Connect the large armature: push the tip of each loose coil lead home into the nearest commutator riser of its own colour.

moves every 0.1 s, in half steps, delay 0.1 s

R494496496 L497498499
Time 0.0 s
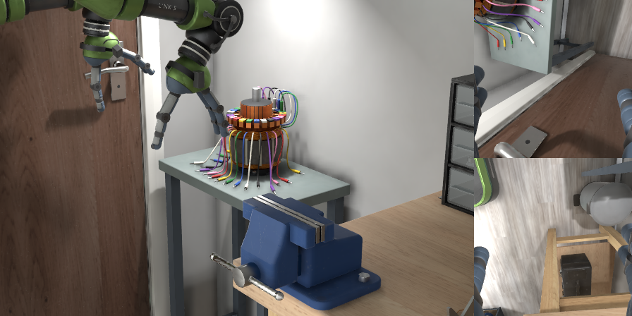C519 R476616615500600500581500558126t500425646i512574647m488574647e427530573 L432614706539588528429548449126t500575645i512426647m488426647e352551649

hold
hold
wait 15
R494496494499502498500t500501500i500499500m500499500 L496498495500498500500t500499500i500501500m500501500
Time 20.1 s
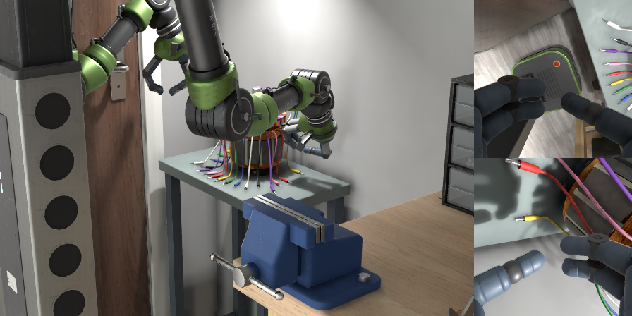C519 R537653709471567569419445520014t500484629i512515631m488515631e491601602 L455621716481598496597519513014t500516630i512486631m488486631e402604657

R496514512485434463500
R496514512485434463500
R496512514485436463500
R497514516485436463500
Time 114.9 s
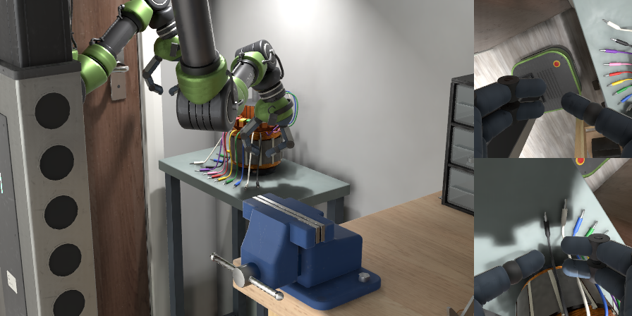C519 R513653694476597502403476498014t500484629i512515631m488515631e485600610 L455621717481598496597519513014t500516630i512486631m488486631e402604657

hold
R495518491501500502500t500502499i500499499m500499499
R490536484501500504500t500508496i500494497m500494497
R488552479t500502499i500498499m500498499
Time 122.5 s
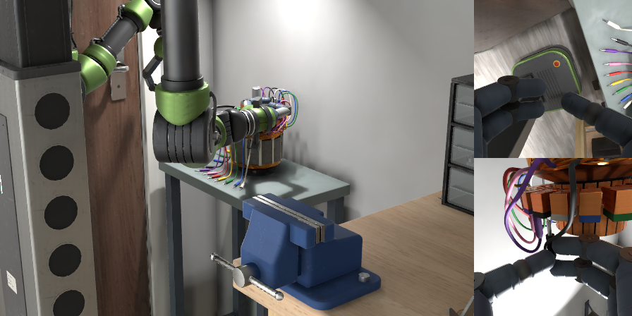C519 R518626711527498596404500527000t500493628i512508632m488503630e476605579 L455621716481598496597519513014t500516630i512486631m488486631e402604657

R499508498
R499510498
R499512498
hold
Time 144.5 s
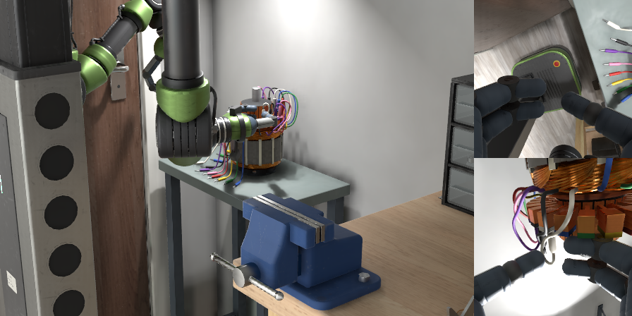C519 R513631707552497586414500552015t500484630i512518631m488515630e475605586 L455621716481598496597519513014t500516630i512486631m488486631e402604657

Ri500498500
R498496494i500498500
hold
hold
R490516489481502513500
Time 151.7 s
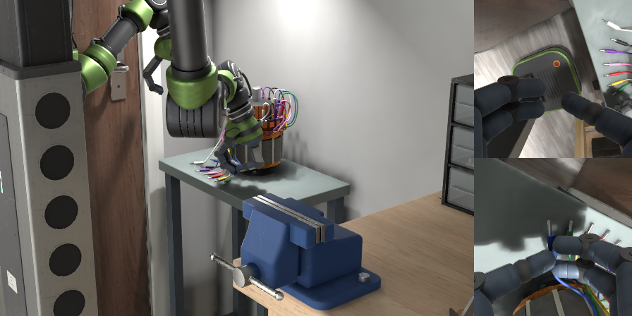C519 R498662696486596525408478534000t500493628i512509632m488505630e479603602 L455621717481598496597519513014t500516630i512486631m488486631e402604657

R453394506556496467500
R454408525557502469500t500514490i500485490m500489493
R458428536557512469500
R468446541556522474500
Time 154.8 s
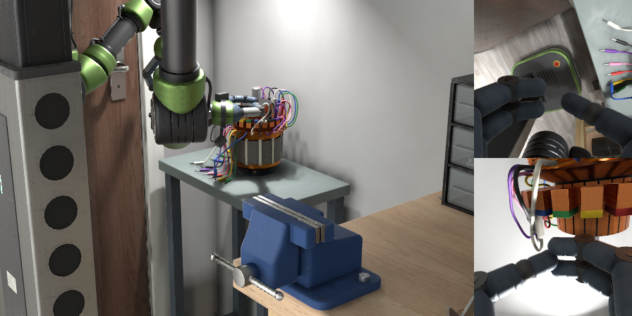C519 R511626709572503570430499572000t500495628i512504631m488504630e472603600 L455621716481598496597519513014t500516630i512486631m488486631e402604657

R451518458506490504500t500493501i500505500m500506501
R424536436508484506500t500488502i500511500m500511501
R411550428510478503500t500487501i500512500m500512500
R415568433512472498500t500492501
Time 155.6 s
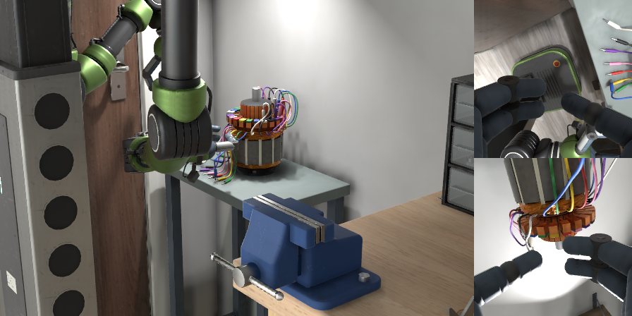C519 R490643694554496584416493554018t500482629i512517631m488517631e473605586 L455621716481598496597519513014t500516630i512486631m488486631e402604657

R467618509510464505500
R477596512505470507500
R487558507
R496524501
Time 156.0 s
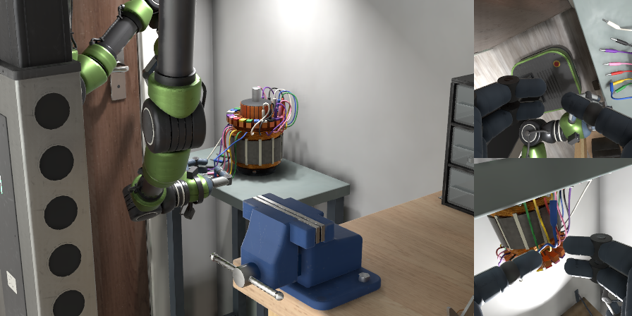C519 R483662696536489593407489534018t500482629i512517631m488517631e469604595 L455621716481598496597519513014t500516630i512486631m488486631e402604657

hold
hold
hold
R503500509501498502500
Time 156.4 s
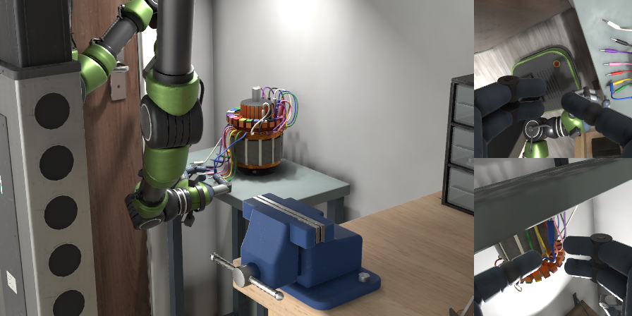C519 R483665696533490594406488532018t500482629i512517631m488517631e469603597 L455621716481598496597519513014t500516630i512486631m488486631e402604657

R507500521503498503500
R510500528504498505500
R511500530
R511500524
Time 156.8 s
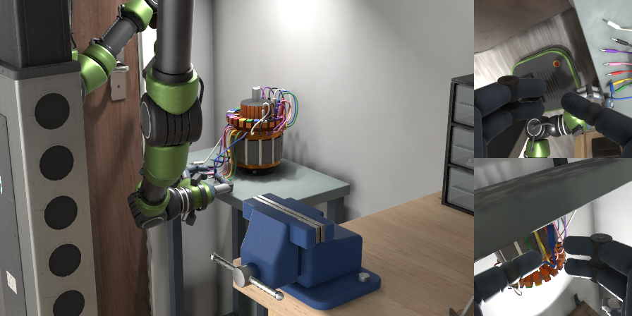C519 R484665699532489594406486530018t500482629i512517631m488517631e468603600 L455621716481598496597519513014t500516630i512486631m488486631e402604657

R507498521
R505498513
R503498509
R502498506
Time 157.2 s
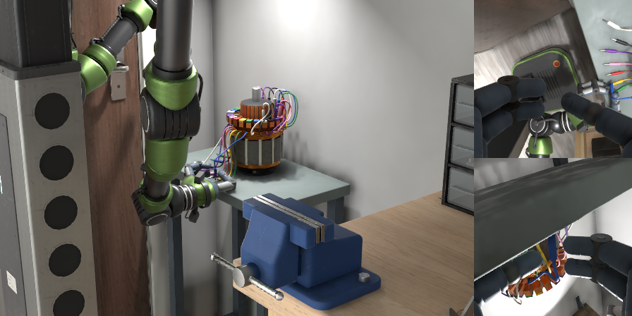C519 R485666703532489594406485530018t500482629i512517631m488517631e468602604 L455621716481598496597519513014t500516630i512486631m488486631e402604657

hold
hold
hold
R499498496
R499496496t500504500i500496500m500496500
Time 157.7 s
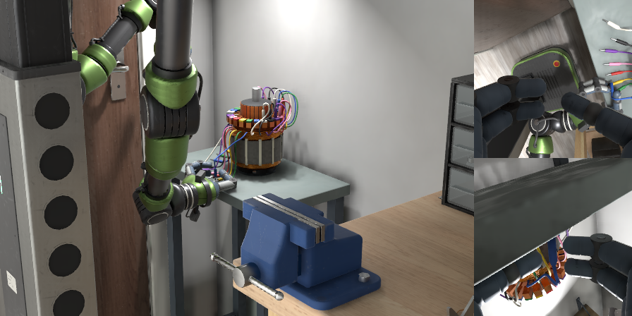C519 R486665704532489594406485530018t500482629i512517631m488517631e467601606 L455621716481598496597519513014t500516630i512486631m488486631e402604657

Rt500505500i500495500m500495500
Rt500505500i500495500m500495500
Rt500505500i500495500m500495500
Rt500505500i500495500m500495500
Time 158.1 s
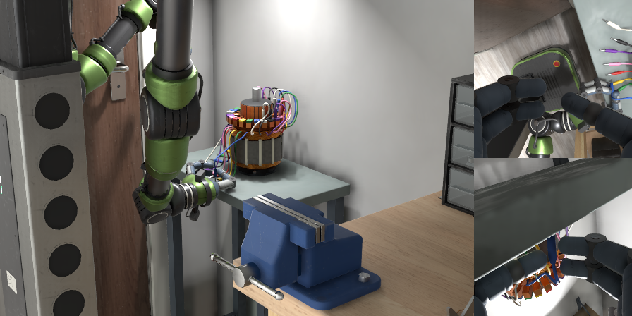C519 R486665704532490594406485530009t500487629i512513631m488512631e468602605 L455621716481598496597519513014t500516630i512486631m488486631e402604657

Rt500505500i500495500m500495500
Rt500503500i500495500m500495500
Rt500499500i500500499m500494500
Rt500499499i500501499m500494499
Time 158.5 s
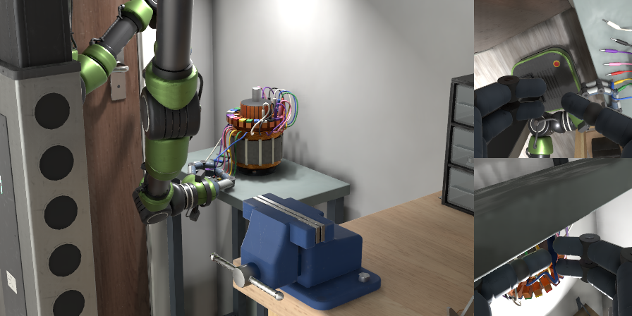C519 R486665704532490594406485530002t500490630i512509631m488509632e468602605 L455621716481598496597519513014t500516630i512486631m488486631e402604657

Rm500493499
Rt500503498i500498499m500498498
Rt500505498i500496499m500498498
Ri500497499
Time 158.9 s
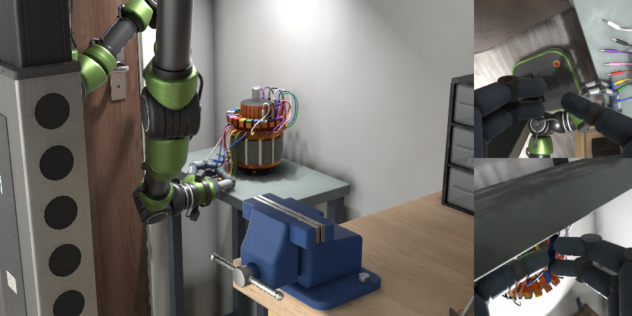C519 R486665704532489594406485530001t500488630i512509631m488504631e468602605 L455621716481598496597519513014t500516630i512486631m488486631e402604657

hold
hold
Ri500499500
Rt500505498i500497499m500496498
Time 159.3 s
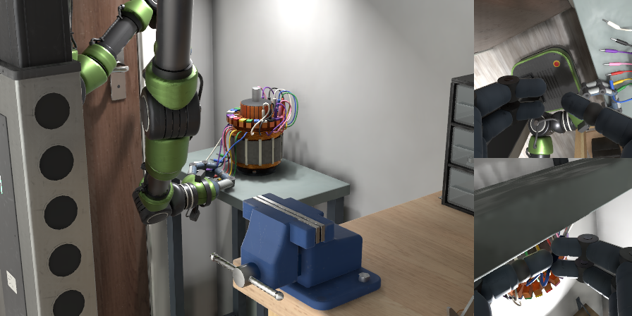C519 R486665704532489594406485530000t500491629i512507630m488505631e468602605 L455621716481598496597519513014t500516630i512486631m488486631e402604657

R499496498t500505497m500495497
R499490498t500505497i500497499
R501480497t500503499i500499500m500496498
R501472497t500502499
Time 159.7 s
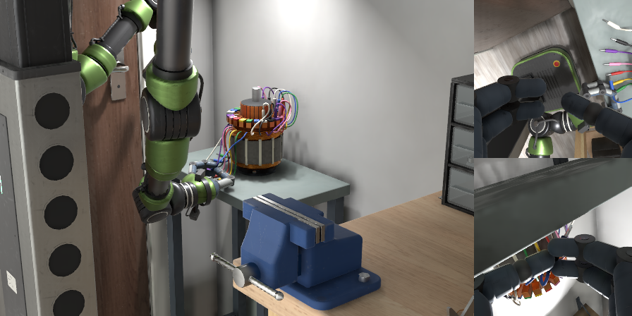C519 R486664704532490594406485530000t500493628i512504629m488505631e468602604 L455621716481598496597519513014t500516630i512486631m488486631e402604657

R501464497
R499462498
R499472498
R499484498
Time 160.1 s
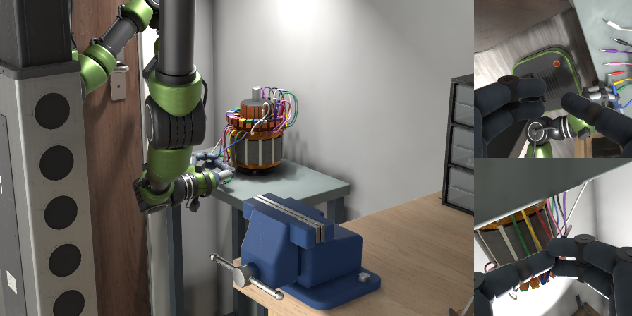C519 R486659704532490594406485530000t500493629i512504629m488505631e470604596 L455621716481598496597519513014t500516630i512486631m488486631e402604657

hold
R499498498503500501500
hold
hold
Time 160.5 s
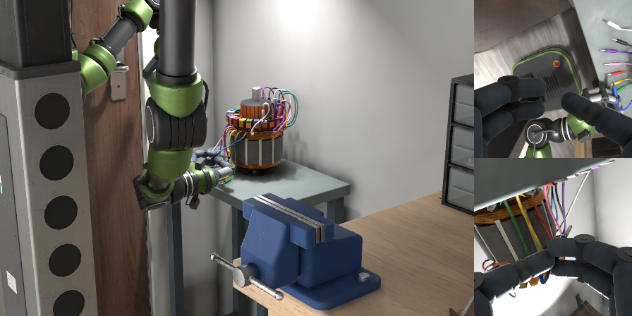C519 R486658704532489594406485530000t500493629i512504629m488505631e471604595 L455621716481598496597519513014t500516630i512486631m488486631e402604657

hold
R504498492486500496500
R508498487469502492500
R510498481458502489500
R512498481454500491500
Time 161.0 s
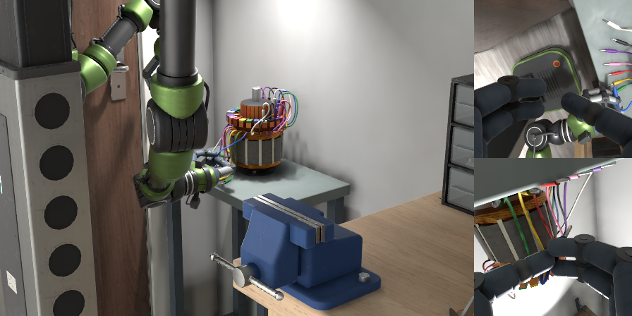C519 R486658703532495595406488532000t500493629i512504629m488505631e472604591 L455621717481598496597519513014t500516630i512486631m488486631e402604657

R512498481455500493500
R512498481456498495500
R510498481456496495500
R510498481456496495500
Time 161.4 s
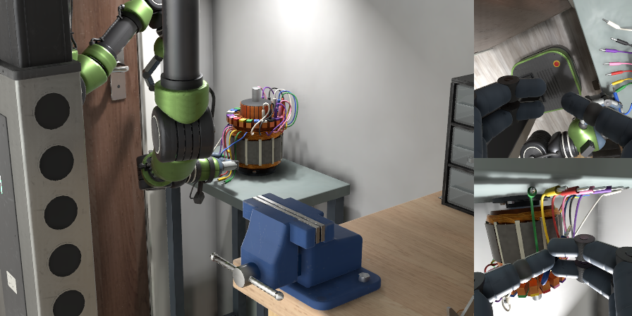C519 R488658700533519593406502533000t500493629i512504629m488505631e475605582 L455621716481598496597519513014t500516630i512486631m488486631e402604657

R511496483456494495500
R510496481456492495500
R512496481454490497500
R512498481454490497500
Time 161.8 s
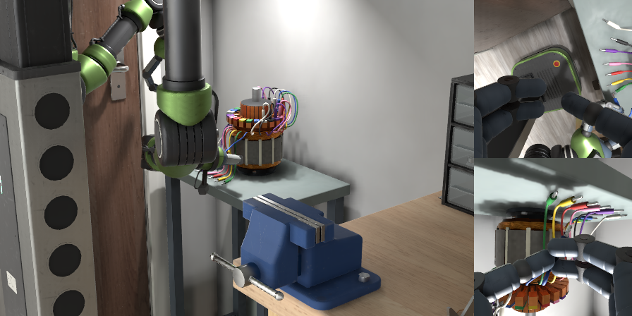C519 R490658697530543585405512528000t500493629i512504629m488505631e477605576 L455621716481598496597519513014t500516630i512486631m488486631e402604657

R511498483454488497500
R511498483456488496500
R510496481457486498500
R512496481458486500500
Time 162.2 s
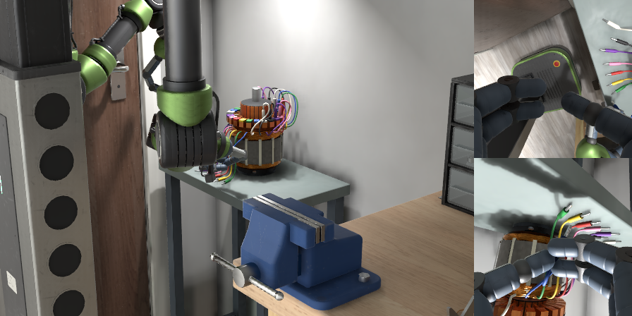C519 R492659694526564572403520517000t500493629i512504629m488505631e477605574 L455621716481598496597519513014t500516630i512486631m488486631e402604657

R512498481458484500500
R513498483458482500500
R511498483458480502500
R510498481458480502500
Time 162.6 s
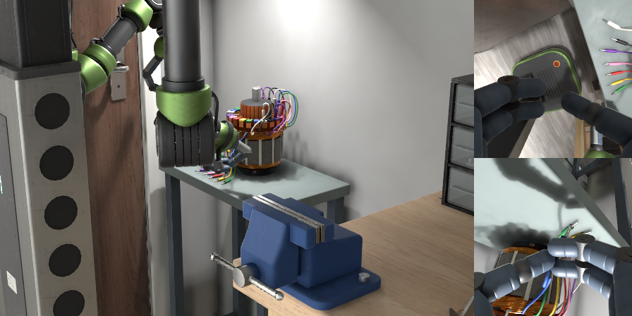C519 R494659690520581556403522502000t500493629i512504629m488505631e476605574 L455621716481598496597519513014t500516630i512486631m488486631e402604657

R512498481458478502500
R512498481459478504500
R512498479461476503500
R512500479462476505500
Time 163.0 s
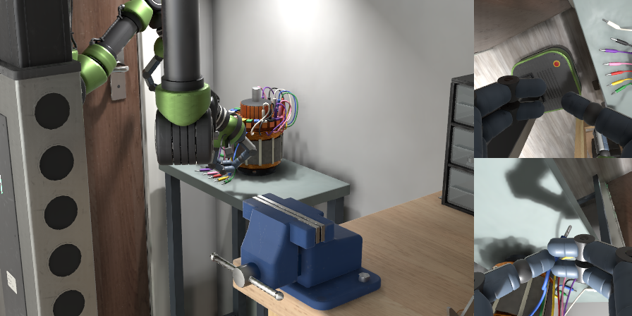C519 R496659687512592536403519485000t500493629i512504629m488505631e476605578 L455621716481598496597519513014t500516630i512486631m488486631e402604657

R511502477462474505500
R511502477462474507500
R510502473464472506500
R508502476467474508500
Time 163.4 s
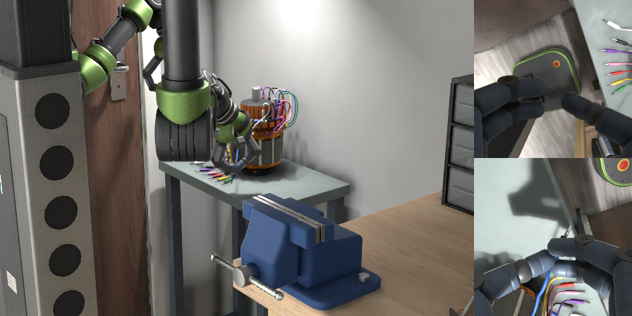C519 R498660683505599515406509467000t500493629i512504629m488505631e476605582 L455621716481598496597519513014t500516630i512486631m488486631e402604657

R506502481477480506500
hold
R501500496
hold
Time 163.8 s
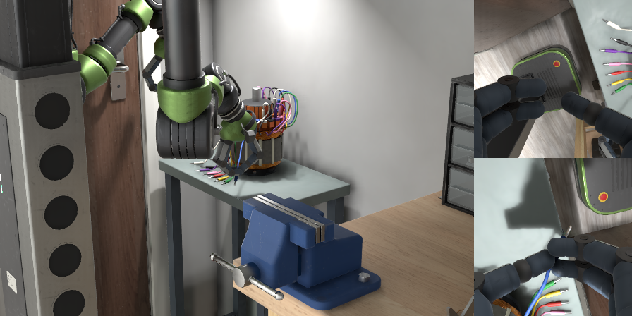C519 R499660679500600500411500454000t500493629i512504629m488505631e476605585 L455621716481598496597519513014t500516630i512486631m488486631e402604657

hold
hold
hold
R499500496
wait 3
R500512506496500499500
R504524518492500501500
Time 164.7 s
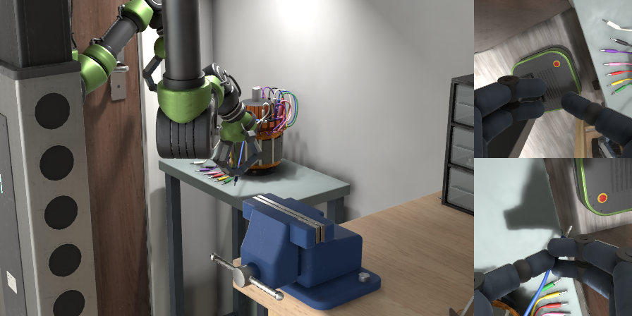C519 R499660679499600500411500454000t500493628i512504629m488505631e476605585 L455621716481598496597519513014t500516630i512486631m488486631e402604657

R505532526488500502500
R506532530487500505500
R507530531484500503500
R508526535482500504500
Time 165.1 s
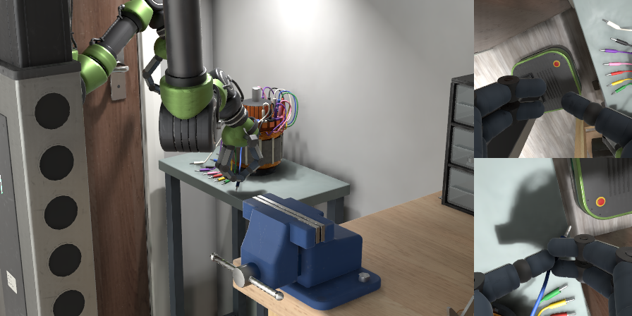C519 R500665683498600494411496455000t500493628i512504629m488505631e477604592 L455621716481598496597519513014t500516630i512486631m488486631e402604657

R509524537484500503500
R509520537488500502500
R507516527
R504510518498500501500
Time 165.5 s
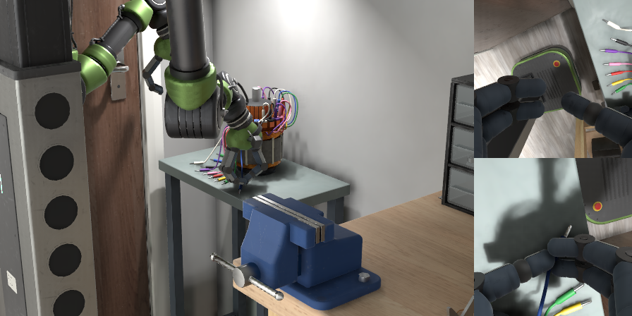C519 R502670690496599483411489455000t500493628i512504629m488505631e479602605 L455621716481598496597519513014t500516630i512486631m488486631e402604657

Rt500500499i500503501m500500499
Rt500495500i500507501m500506499
Rt500492501i500510501m500510499
Rt500492502i500509501m500509500
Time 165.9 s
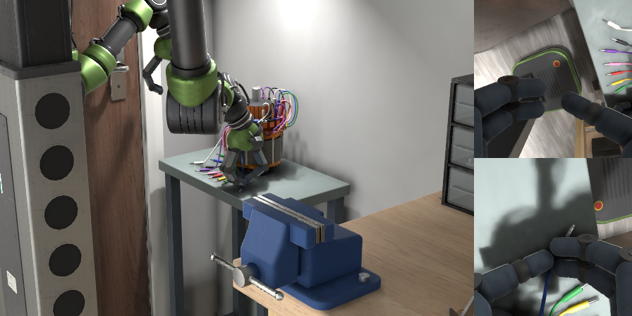C519 R502671691496598483411488455000t500490628i512508630m488508630e479601608 L455621716481598496597519513014t500516630i512486631m488486631e402604657

Rt500495501i500507501
R499500498i500505501
hold
Rm500501500
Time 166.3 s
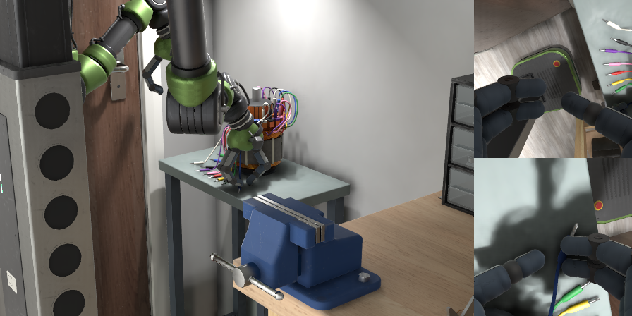C519 R502671691496598483411488455014t500484630i512515630m488515631e479601608 L455621716481598496597519513014t500516630i512486631m488486631e402604657

R499502498
R499504498
R499504498
R499500498m500499500
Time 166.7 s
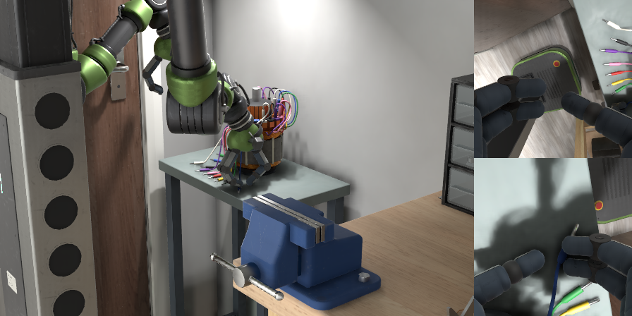C519 R502672691496598483411488455015t500484630i512516630m488516631e479601608 L455621716481598496597519513014t500516630i512486631m488486631e402604657

R499490496504500499500i500500501
R497476492508502497500
R498462488514506497500
R497454486518512496500i500499500
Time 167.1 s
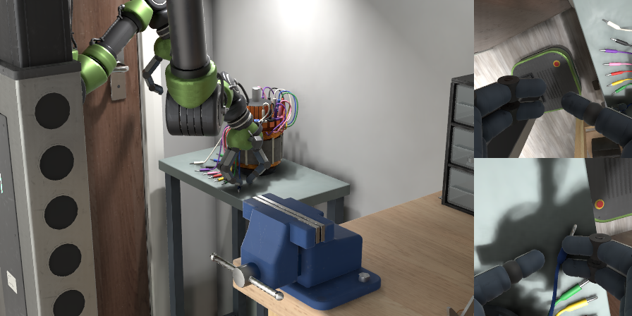C519 R502670691496599486411490456015t500484630i512517631m488515631e479601607 L455621717481598496597519513014t500516630i512486631m488486631e402604657

R498464488516524498500
R498478494511534500500i500499499
R499490498507542502500
R500496500505544502500
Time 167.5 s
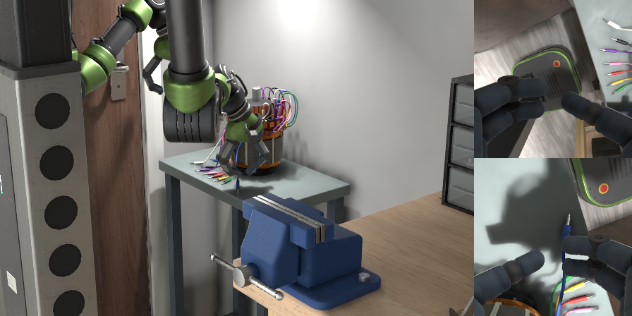C519 R502664690496600495405494469014t500484630i512516631m488515631e478603601 L455621716481598496597519513014t500516630i512486631m488486631e402604657

R499496498503544503500
R499494498503544503500
R499494496503544503500
R499494496503544503500
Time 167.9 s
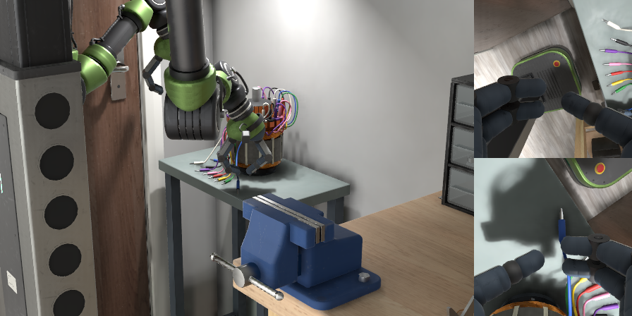C519 R502664690493600499400493495014t500484630i512515630m488515631e478602603 L455621717481598496597519513014t500516630i512486631m488486631e402604657

R499496498503544503500
R499496498503542503500
R499496498503530501500
hold
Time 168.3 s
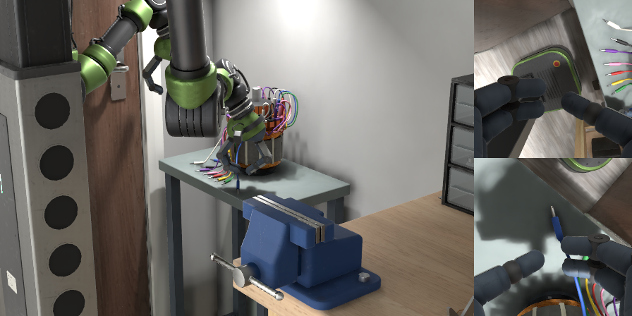C519 R502663690492600503402491520014t500484630i512515630m488515631e479601606 L455621716481598496597519513014t500516630i512486631m488486631e402604657

R499498498
hold
hold
R495494491515496499500t500499500i500501500m500501500
R490492484528492496500
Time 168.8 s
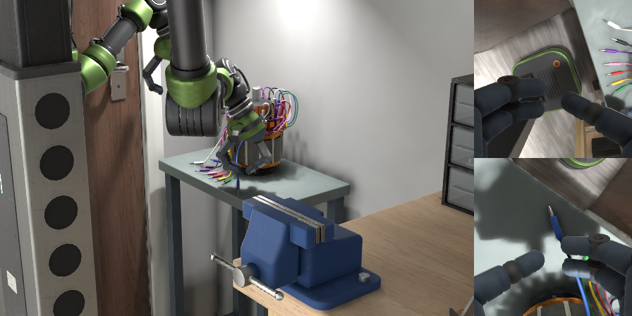C519 R502663690492600504403491524014t500484630i512515630m488515631e479601606 L455621716481598496597519513014t500516630i512486631m488486631e402604657

R488492479540490494500
R490496478544488493500
R495500479544488493500
R495504480544488493500
